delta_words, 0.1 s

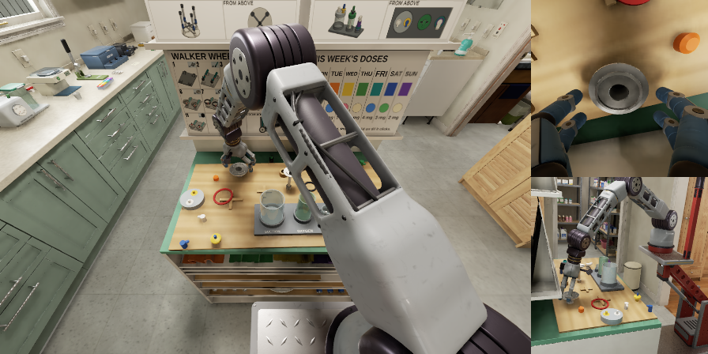R -116 596 633, 5 98 19, -97 0 26, 99, tips 18 -57 147, 18 57 147, -18 57 147, -18 -57 147. Base. Head 0 47. Camera 657, 0 73 68, 100 0 0

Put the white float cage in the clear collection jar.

R right 1 down 6 away 1 tipaway 0 open 1t500500500i500500500m500499500r500500500
